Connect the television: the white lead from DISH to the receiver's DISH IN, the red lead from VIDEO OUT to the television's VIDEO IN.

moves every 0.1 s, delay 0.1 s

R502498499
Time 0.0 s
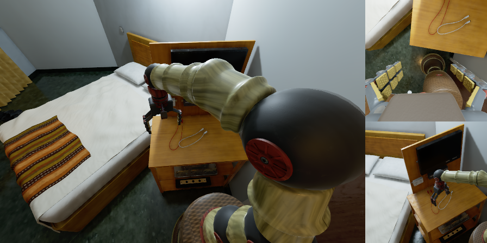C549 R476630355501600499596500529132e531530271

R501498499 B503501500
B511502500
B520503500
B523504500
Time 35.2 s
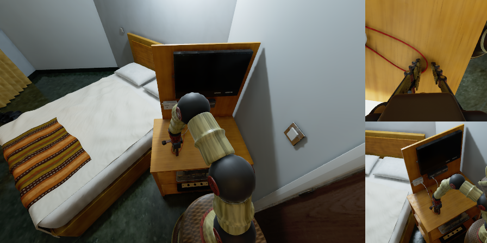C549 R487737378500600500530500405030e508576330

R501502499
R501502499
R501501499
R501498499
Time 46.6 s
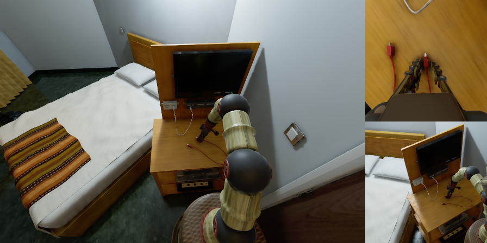C549 R535737410481598509547501588030e545585340

hold
hold
hold
hold
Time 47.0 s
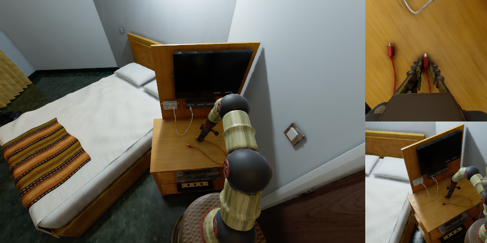C549 R535737410481598509547501588018e545585340

hold
R500499499
hold
hold
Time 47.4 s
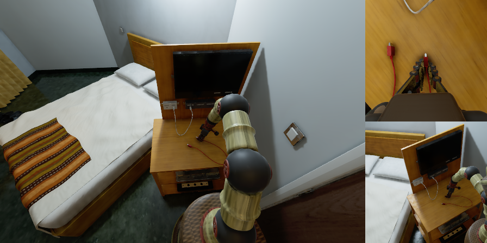C549 R535737410481598509547501588011e545585340

hold
R500492498
R500484499501500499500
R501475500501501497500
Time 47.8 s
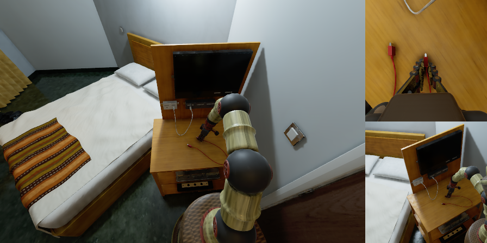C549 R535736410481598510547500588011e545584340

R503469500501502495500
R510461503503506490500
R517455506504509484500
R523457510505511480500
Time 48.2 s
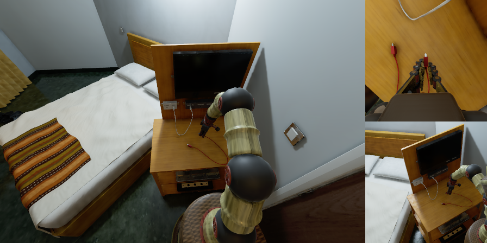C549 R540719412496599515553489584011e541571332

R526464513507512478500
R528468514509513477500
R529467513510514475500
R530466514512514474500
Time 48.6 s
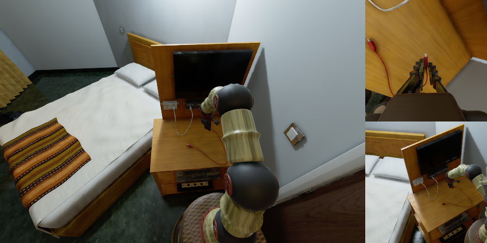C549 R552705418532592524559461571011e535566326

R529468514514513474500
R529469514515513475500
R529469513516512475500
R529470513516511474500
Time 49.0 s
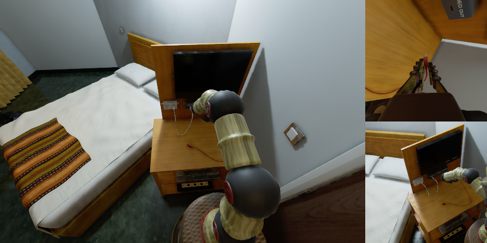C549 R565692424567568531550428548011e530572326

R530469513517511474500
R532468515517510475500
R534467517518508475500
R532469524517507476500
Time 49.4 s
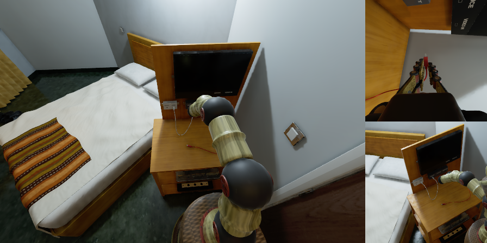C549 R579678431589531532525406522011e529584333

R527473534516506478500
R517481538513504483500
R507490535508502488500
R501495528504500493500
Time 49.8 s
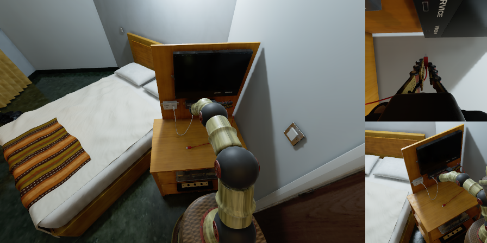C549 R586670446596502528502400503011e530602345

R499497520
R499497511
Re499517502
R500500499
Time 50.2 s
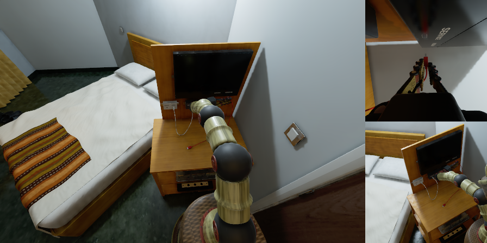C549 R586670453596500529499400501011e530606348

R500499499
hold
hold
hold
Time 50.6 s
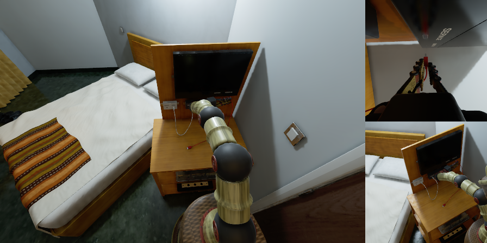C549 R586670453596500529499400502011e530608348

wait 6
R499497500
R498497502
R498497504
R498497504
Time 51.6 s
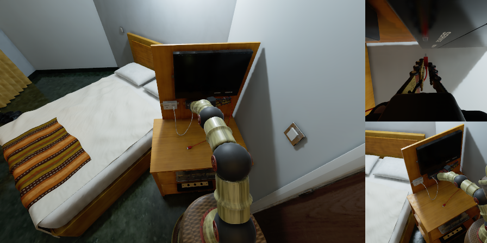C549 R586670454596500529499400502011e530609349

R498497504501499501500
R498498503
R498497503
R498498503
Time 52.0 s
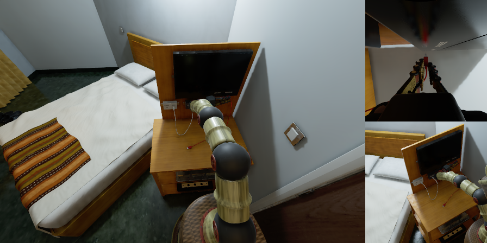C549 R585670456595500530500400501011e529609349

R500498503
R501498503
R502497503
R502498502500499500500
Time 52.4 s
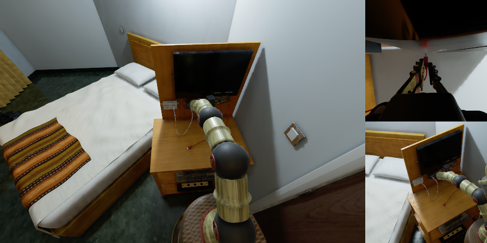C549 R585670459595500530500400501011e529611350

R502498502
R502497502500499500500
R500498503500498500500
R499498505
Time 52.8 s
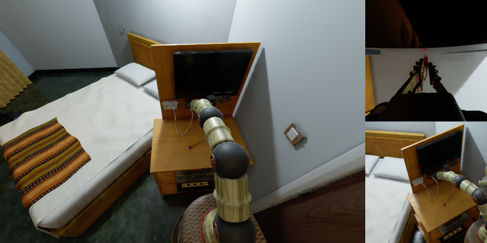C549 R586670460595500531500400501011e530611351

R499498506501498500500
R499497507501497500500
R499497508500497500500
R498497509500497500500
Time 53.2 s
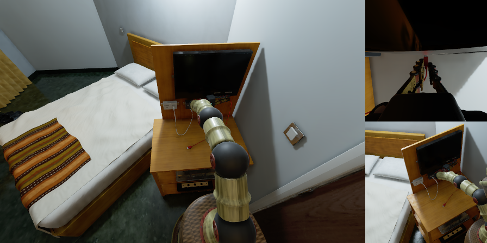C549 R585670462595500532500400501011e530612353

hold
R499497506
R499497502500500500500
R499497500500502500500
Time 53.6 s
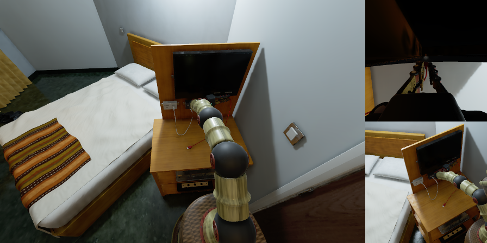C549 R585670462595500531500400501011e529613353

R499497499
R500497499500500500500
hold
hold
R500497498
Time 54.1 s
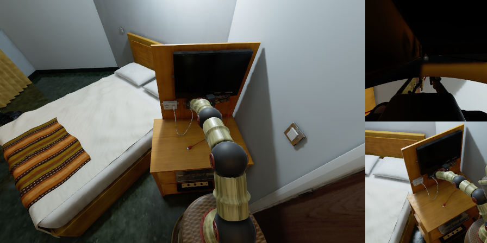C549 R585670461596500530500400501011e529613352

hold
R500497497
hold
hold
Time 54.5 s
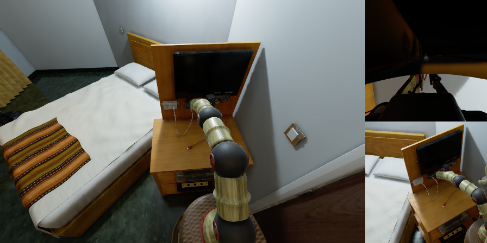C549 R585670461595500530500400501011e529612351

R500498497501501500518
hold
R500497497500500500500
hold
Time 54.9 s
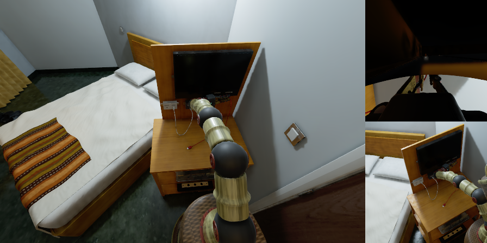C549 R585670460595500530500400501011e530612351

hold
hold
hold
hold
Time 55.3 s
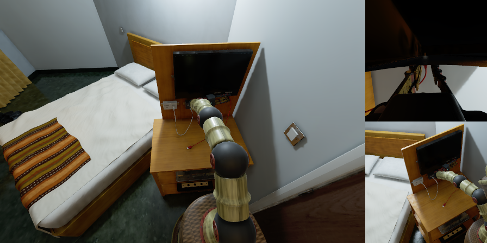C549 R585670461595500530500400501029e529612351

hold
hold
R494498496500500500508
R487498493
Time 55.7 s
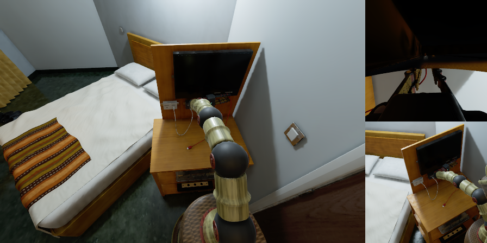C549 R585670460595500530500400501029e529612351

R481498488
R480498482
R486498472e492493489
R493497463499501501500e496487482
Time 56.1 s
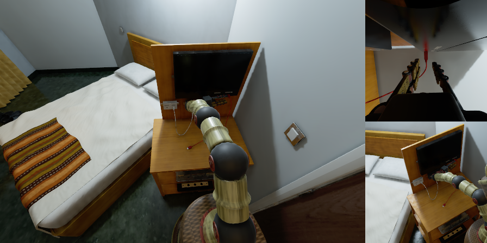C549 R577670452595500530500400501037e526607347

R497499459494501504500
R496501460488500507500
R487508460481499510500
R476515461476498512500
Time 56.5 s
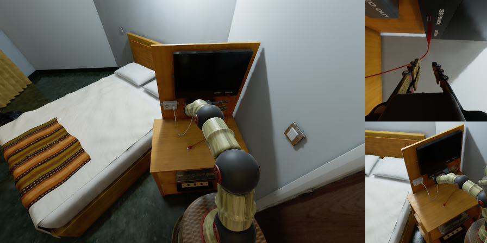C549 R575671438595511531507401514037e525597339

R470518466474497514500
R468519472473495515500
R469518477474493516500
R471518479475491516500
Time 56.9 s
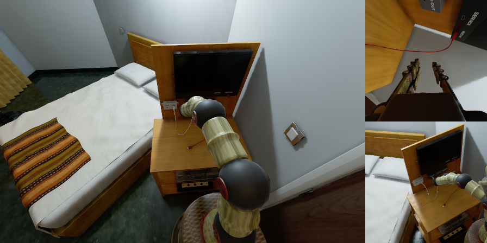C549 R562679424587540527522417551037e522582330

R472516480475490516500
R472516480476488517500
R473516482477486518500
R473516482478485518500
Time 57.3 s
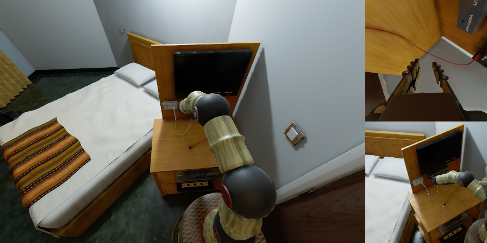C549 R549687416571568521527447580037e522572324

R474517482480484518500
R474517482482483518500
R473517481483481519500
R473517481484480520500
